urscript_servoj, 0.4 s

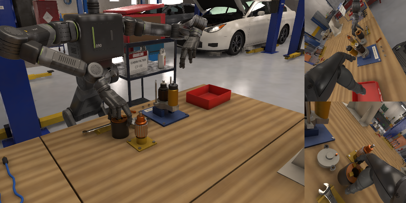R joints 94 58 -120 117 -142 46 -107, 451 -223 872, 0 0 -100, 98 22 0, 90, tips 15 -6 125, 24 99 126, 6 99 126, -10 41 66, -21 39 60. L joints 74 58 -62 96 107 -77 -43, 460 238 1032, 0 0 -100, -21 98 0, 96, tips 15 10 124, 24 -103 125, 6 -105 125, -10 -40 66, -21 -39 59. Torso joints 323. Base. Camera 1147 -740 1312, -64 66 -39, 72 69 -2
servoj([1.6359, 1.0067, -2.0989, 2.0430, -2.4740, 0.7943, -1.8727]) # right
rq_move(15) # right
set_thumb([0.015, -0.006, 0.125]) # right
set_index([0.024, 0.099, 0.126]) # right
set_middle([0.006, 0.099, 0.126]) # right
set_ring([-0.010, 0.041, 0.066]) # right
set_little([-0.021, 0.039, 0.060]) # right
servoj([1.2914, 1.0195, -1.0783, 1.6750, 1.8726, -1.3397, -0.7562]) # left
rq_move(0) # left
set_thumb([0.015, 0.010, 0.124]) # left
set_index([0.024, -0.103, 0.125]) # left
set_middle([0.006, -0.105, 0.125]) # left
set_ring([-0.010, -0.040, 0.066]) # left
set_little([-0.021, -0.039, 0.059]) # left
set_torso([0.323])
set_base([0.000, 0.000, 0.0000])

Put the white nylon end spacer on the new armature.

servoj([1.8285, 1.0526, -2.0853, 2.1193, -2.2426, 0.8723, -2.0041]) # right
set_little([-0.022, 0.039, 0.059]) # right
servoj([1.2906, 1.0208, -1.0785, 1.6768, 1.8713, -1.3376, -0.7525]) # left
rq_move(77) # left
set_thumb([0.015, -0.007, 0.124]) # left
set_index([0.023, -0.086, 0.125]) # left
set_middle([0.006, -0.091, 0.125]) # left
set_ring([-0.010, -0.040, 0.065]) # left
set_little([-0.021, -0.039, 0.058]) # left
set_base([0.000, 0.000, -0.0001])
